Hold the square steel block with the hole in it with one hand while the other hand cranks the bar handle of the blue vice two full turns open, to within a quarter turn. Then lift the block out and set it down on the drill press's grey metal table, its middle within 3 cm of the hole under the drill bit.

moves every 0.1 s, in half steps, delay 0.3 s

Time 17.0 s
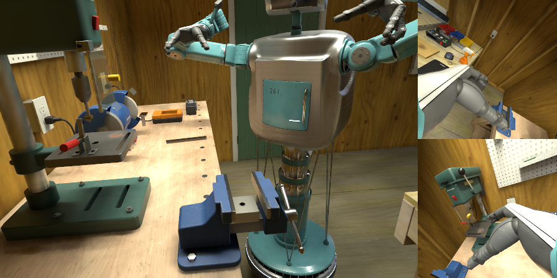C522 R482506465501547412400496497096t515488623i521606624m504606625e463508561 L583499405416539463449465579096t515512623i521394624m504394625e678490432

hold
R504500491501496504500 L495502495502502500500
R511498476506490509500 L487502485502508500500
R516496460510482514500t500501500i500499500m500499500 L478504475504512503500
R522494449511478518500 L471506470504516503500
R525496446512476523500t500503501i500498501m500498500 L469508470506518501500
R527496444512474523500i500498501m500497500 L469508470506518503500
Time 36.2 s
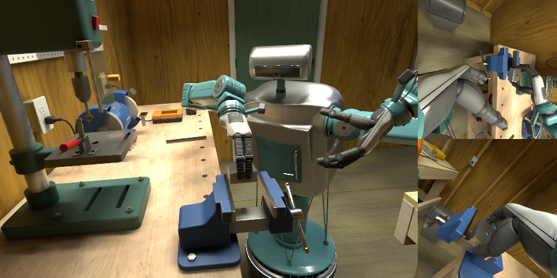C522 R514569383501594466499466406055t516510625i522580625m505581625e482549486 L563557392412509547518415550096t515512623i521394624m504394626e666569408

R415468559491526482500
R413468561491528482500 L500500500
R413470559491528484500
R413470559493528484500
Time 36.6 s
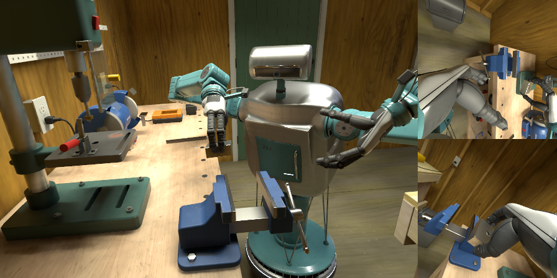C522 R501560396504591458482460410055t516510625i522580625m505581625e469546501 L563557392412509547519415550096t515512623i521394624m504394626e666569408

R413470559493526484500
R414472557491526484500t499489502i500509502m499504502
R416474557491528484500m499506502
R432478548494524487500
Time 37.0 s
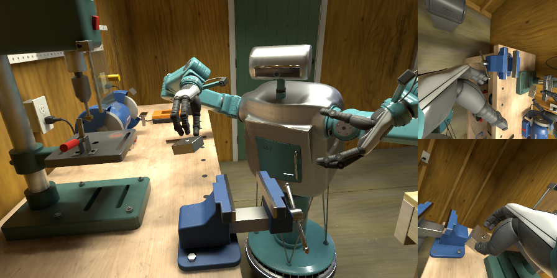C522 R482553409506587451459457420027t516528622i521568624m505573624e460547516 L563557392412509547519415550096t515512623i521394624m504394626e666569408

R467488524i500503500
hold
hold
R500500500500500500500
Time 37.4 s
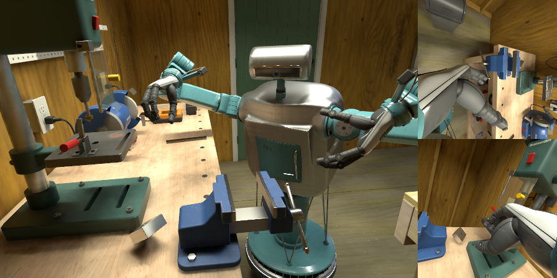C522 R465547421505583444439458432042t515519624i521576625m504576625e456548528 L563557392412509547519415550096t515512623i521394624m504394626e666569408

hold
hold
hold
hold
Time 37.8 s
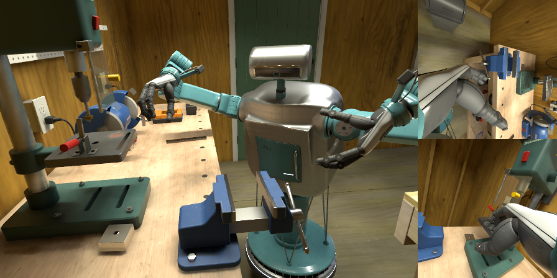C522 R464547422505583444438459433044t515517624i521576625m504577625e455548529 L563557392412509547518415550096t515512623i521394624m504394626e666569408

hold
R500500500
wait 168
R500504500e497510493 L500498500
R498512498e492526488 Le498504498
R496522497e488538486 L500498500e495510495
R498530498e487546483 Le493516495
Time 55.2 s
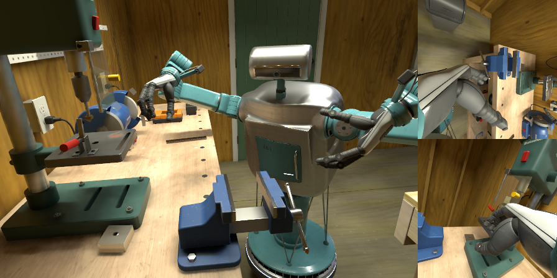C522 R464547422505583444438459433044t515517624i521576625m504577625e455549529 L563557392412509547518415550096t515512623i521394624m504394626e666569408

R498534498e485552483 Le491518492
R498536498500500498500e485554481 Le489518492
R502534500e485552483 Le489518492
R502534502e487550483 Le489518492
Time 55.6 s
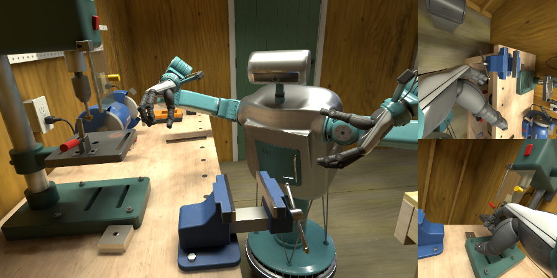C522 R463553421505583444438459433044t515517624i521576625m504577625e453556526 L563557392412509547518415550096t515512623i521394624m504394626e665571407

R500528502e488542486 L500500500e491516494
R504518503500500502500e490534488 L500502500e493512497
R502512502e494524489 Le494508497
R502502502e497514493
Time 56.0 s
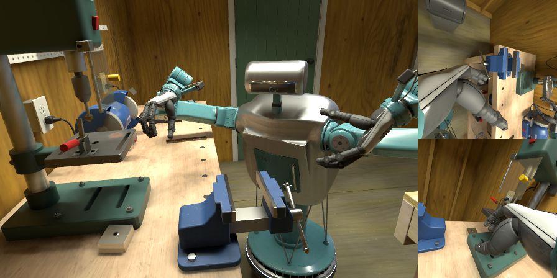C522 R463560421506583444438459433044t515517624i521576625m504577625e450568522 L562557392412509547518415550096t515512623i521394624m504394626e663575405

hold
hold
hold
hold
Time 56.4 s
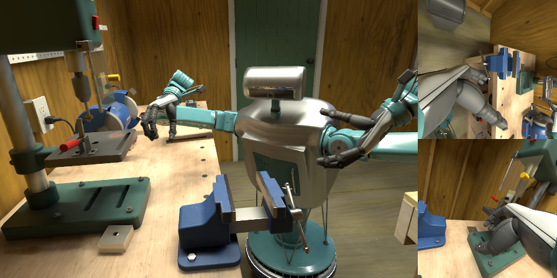C522 R464562422505583444438458433044t515517624i521576625m504577625e448573520 L563557392412509547519415550096t515512623i521394624m504394626e662577405

hold
L500500500
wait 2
R505510487500502498500t500494500i500505500m500505500
R509526463499506496500t500489500i500511500m500511500
R511542441500508492500t500484500i500516500m500516500
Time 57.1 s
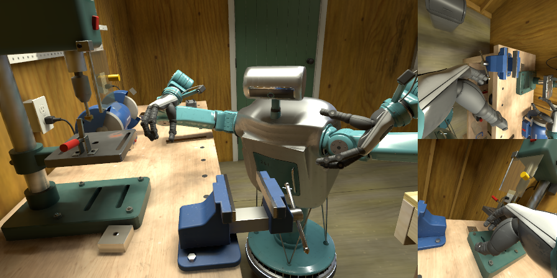C522 R463562422505583444438459433044t515517624i521576625m504577625e448573520 L563557392412509547518415550096t515512623i521394624m504394626e662577405

R514552425500512490500t500482500i500517500m500518500
R516558417500514488500t500482499i500514500m500518500
R518558414498514489500t500486499i500510500m500514500
R514558417498514489500i500507499
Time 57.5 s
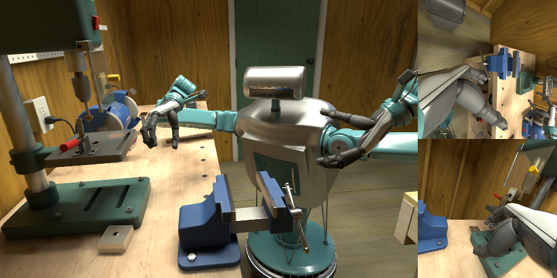C522 R465567415506583444435461435064t515508625i521587625m504587626e450575514 L563557392412509547518415550096t515512623i521394624m504394626e662577405

R509554420498514487500i500505499
R493546431499516485500
R474536444499518485500
R455528457499520484500
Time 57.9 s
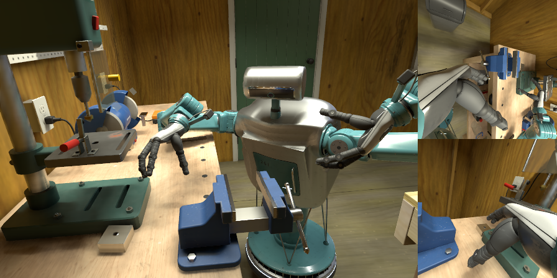C522 R468579397507582443425467443096t515489623i521603625m504606626e455579500 L563557392412509547518415550096t515512623i521394624m504394626e662577405

R444520465497522481500
R437518470497522481500
R434516471499522482500
R442514473499520484500
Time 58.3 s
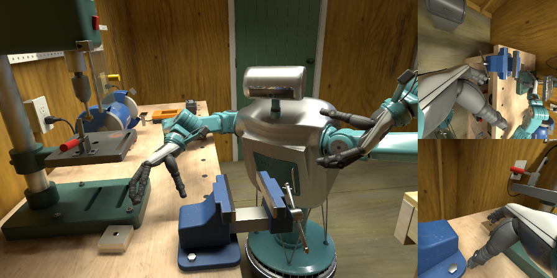C522 R464588384509581442415476453096t515488623i521605624m504606626e462582490 L563557392412509547518415550096t515512623i521394624m504394626e662577405

R454512477498516487500
R468508486500512492500
hold
hold
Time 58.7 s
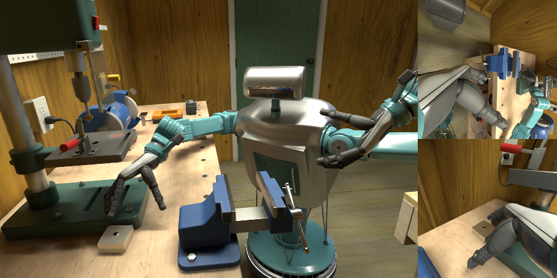C522 R450591377511579440406489467096t515488623i521605624m504606626e467582484 L563557392412509547518415550096t515512623i521394624m504394626e662577405

hold
hold
hold
hold
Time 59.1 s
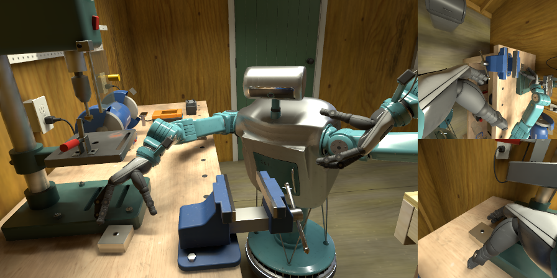C522 R446592375511578439404492472096t515488623i521605624m504606626e470581481 L563557392412509547518415550096t515512623i521394624m504394626e662577405

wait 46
R495508495
R490514490
R487520485
R487522483
R490524486
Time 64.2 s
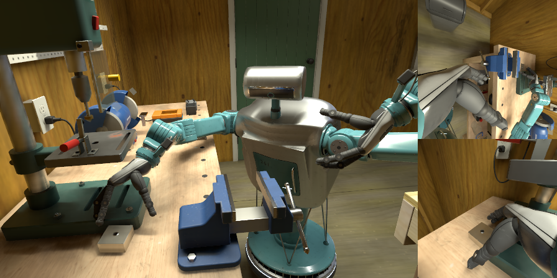C522 R446593375511578439404492472096t515488623i521605624m504606626e470581481 L563557392412509547518415550096t515512623i521394624m504394626e662577405

R494524489
R498522491
R501518492t500501500i500499500m500499499
R509510496
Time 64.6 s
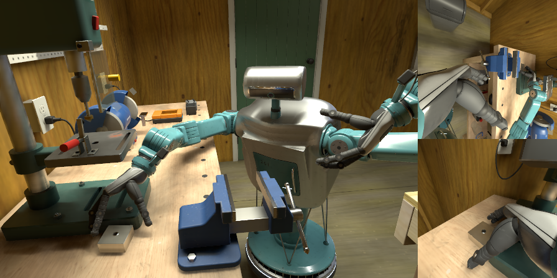C522 R443598372511578439404492472096t515488623i521605624m504606626e473582478 L563557392412509547518415550096t515512623i521394624m504394626e662577405

R518502499502498500500t500502501i500498501m500498500
R527500499504498501500m500498500
R531498498506496501500t500504501i500502499m500496500
R533498498508494501500t500506501i500499500m500499500
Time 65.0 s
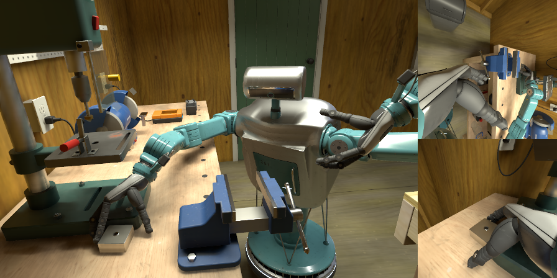C522 R444601370511578439404492472096t515489623i521602625m504605625e475584477 L563557392412509547518415550096t515512623i521394624m504394626e662577405

R533498500508494501500t500512503i499494502m500498501
R532498502509490504500t500523503i499485504m500494501
R530500502511486504500t501526502i499482504m500492501
R526502503511486504500t501531498i499478503m500490500
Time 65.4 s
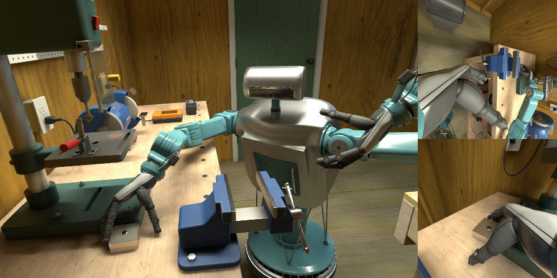C522 R451601370512581443405492469094t515494625i521605624m504603625e475583476 L563557392412509547519415550096t515512623i521394624m504394626e662577405

R522502502511488504500t501526497i499480502m500491500
R514500501t501522494i499480499m500490499
R506500499502496500500t503532486i500465492m500477496
Rt503525490i500471494m500480497
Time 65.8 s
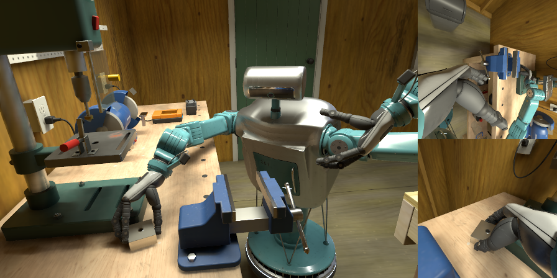C522 R457601371514586451409492460057t515520627i521591628m504593626e477582476 L563557392412509547518415550096t515512623i521394624m504394626e662577405

Rt502519494i500480496m500488499
Rt502514497i499489498m500495500
Rt502512498i499492499m500497500
Rt501509499i500493500
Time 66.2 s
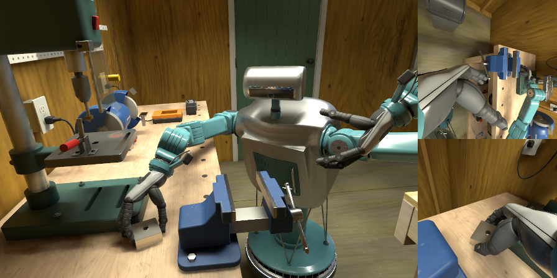C522 R458601371515587453410492457054t515515625i521584626m504584625e478582475 L562557392412509547518415550096t515512623i521394624m504394626e662577405

Rt501508500i500494500m500497500
Rt500507500i500495500
Rt500506500m500498500
Rt500506500i500496500
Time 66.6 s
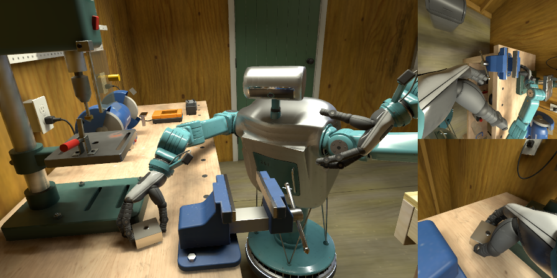C522 R458601371515587453410492457055t516513624i521584626m504584625e478582475 L563557392412509547519415550096t515512623i521394624m504394626e662577405

Rt500505500
hold
Ri500497500
Rt500505499
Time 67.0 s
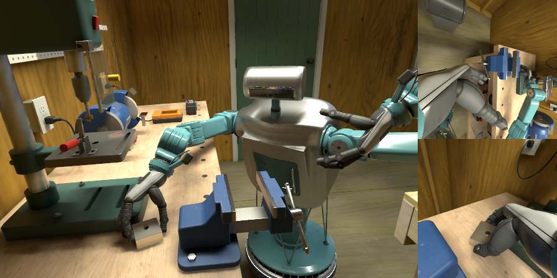C522 R458601371515587453410492457056t515512625i521584626m504584625e477582475 L563557392412509547518415550096t515512623i521394624m504394626e662577405

hold
hold
hold
hold
Rt500504500
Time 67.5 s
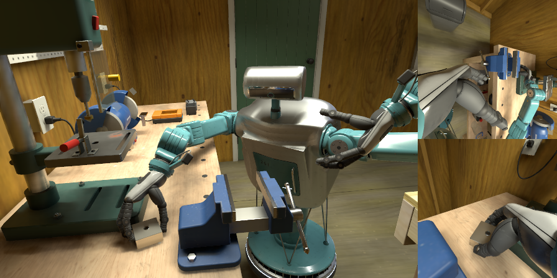C522 R458601371515587453410492457057t515512625i521584626m504584625e477582475 L563557392412509547518415550096t515512623i521394624m504394626e662577405

hold
hold
hold
hold
hold
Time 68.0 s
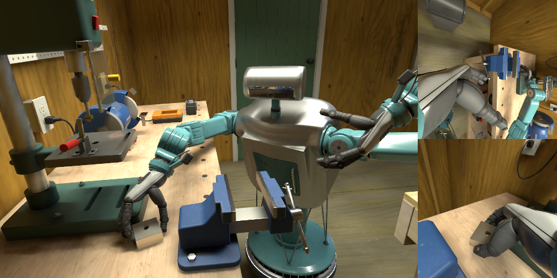C522 R458601371515587453410492457057t515512624i521584626m504583625e477582475 L563557392412509547518415550096t515512623i521394624m504394626e662577405

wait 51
Rt501506500i500496500
Rt502517498i500491499m500496500
Rt503532494i500483498m500493499
Rt504544487i499474496m501488498
Rt504544486i499473495m501487497
Rt504542486
Rt503538489i500474496m500488498
Rt503535490i500476496
Rt503532492i500478497m500490498
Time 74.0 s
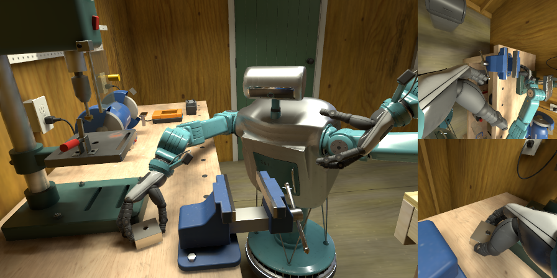C522 R458601371515587453410492457053t516515625i521584626m504584625e477582475 L563557392412509547518415550096t515512623i521394624m504394626e662577405

Rt502527494i499482498m500491499
Rt502524495i499484498m500492499
Rt502523496i499485499m500493499
Rt502522496
Rt502525495
Rt502529493i500482498m501492498
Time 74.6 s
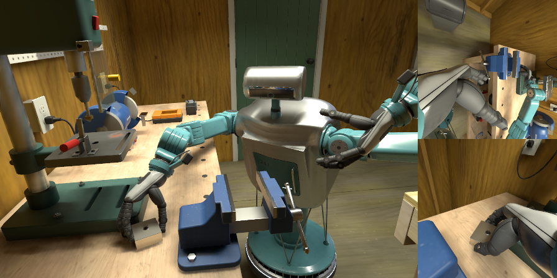C522 R458601371515587453410492457054t516515625i521584626m504584626e477582475 L563557392412509547518415550096t515512623i521394624m504394626e662577405

Rt503533491i500479497m501490498
Rt503536490i500477497m500489498
Rt503537489i499476496
Rt503534491m500488498
Rt503532492i499477497m500489498
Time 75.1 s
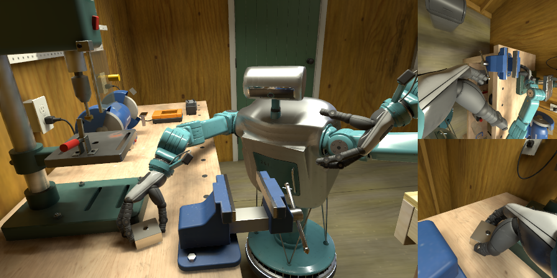C522 R458601371515587453410492457054t516515625i521584626m504584625e477582475 L563557392412509547518415550096t515512623i521394624m504394626e662577405

Rt503531492i500479497
Rt502529493i500480497m501490498
Rt502528494i500481498m501491498
Rt502527494i499482498
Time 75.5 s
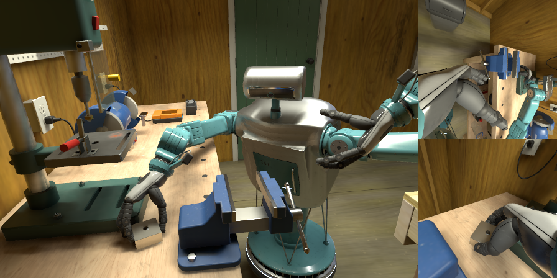C522 R458601371515587453410492457054t516515625i521584626m504584625e477582475 L563557392412509547518415550096t515512623i521394624m504394626e662577405

Rt502526494
hold
Ri500482498
Rt503530493i500481498
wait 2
Rt502529493m500490498
hold
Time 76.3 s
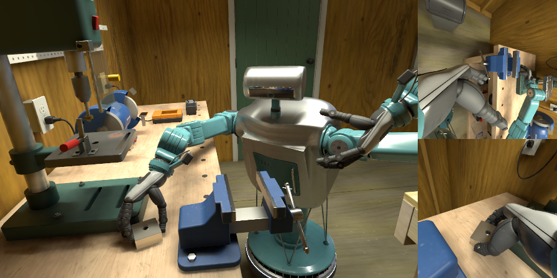C522 R458601371515587453410492457054t516515625i521584626m504584625e477582475 L563557392412509547518415550096t515512623i521394624m504394626e662577405

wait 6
R502488502
R506476503e504478503
R513460509497502504500e496468509
R521448516497504507500
R530440526496504509500
R534434535494504511500
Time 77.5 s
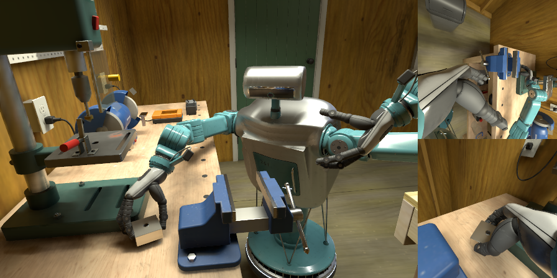C522 R459598371515587453410492457054t516515625i521584626m504584625e478580475 L562557392412509547519415550096t515512623i521394624m504394626e662577405

R529430548494504509500t503528494
R524432557497502507500
R512434567
R501436578500500500500
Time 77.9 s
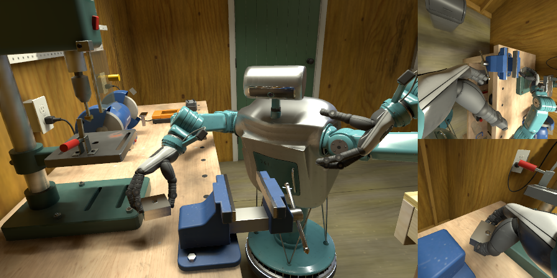C522 R465585377507586449410484460054t516515625i521584626m504584625e474573480 L562557392412509547519415550096t515512623i521394624m504394626e662577405

R496438583500500498500
R496438583t503529494
R497438581
R496438583501498496500t503530493
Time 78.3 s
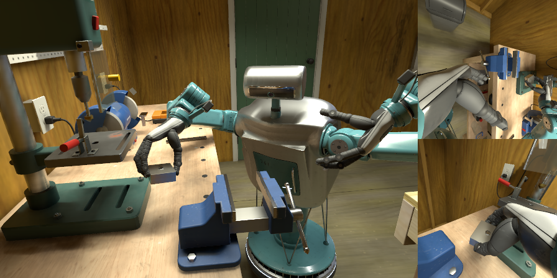C522 R467571392504585447410481462054t516515625i521584626m504584625e467566490 L563557392412509547519415550096t515512623i521394624m504394626e662577405

R494438582
R493438580
R488442573501498496500
R478450561
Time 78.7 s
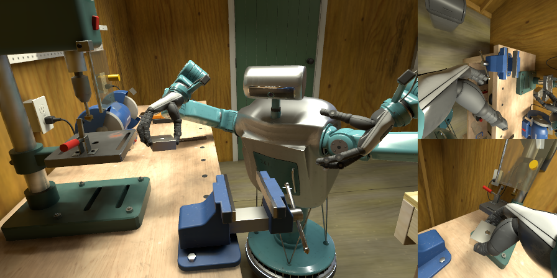C522 R466558410506585447410482461054t516515625i521584626m504584625e461561501 L563557392412509547519415550096t515512623i521394624m504394626e662577405

R458464539501498496500
R440478515499498496500
R423490496499498496500
R414496484497498495500
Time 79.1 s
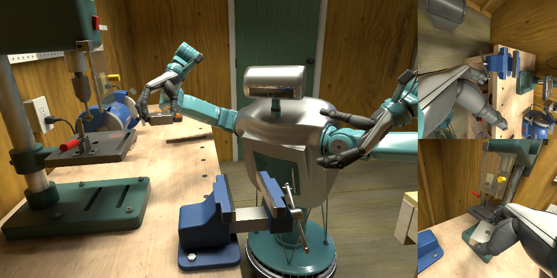C522 R462547425508584447410484460054t516515625i521584626m504584625e458557512 L563557392412509547519415550096t515512623i521394624m504394626e662577405

R412498479497500493500
R414498480497500495500
R428498482496498497500
R444500485496498497500
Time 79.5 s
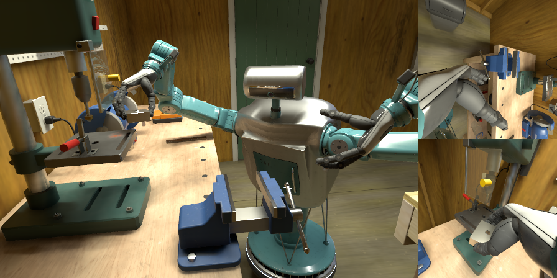C522 R446545423512583446410487459054t516515625i521584626m504584625e456558513 L563557392412509547518415550096t515512623i521394624m504394626e662577405

R469498490498500498500
hold
hold
hold
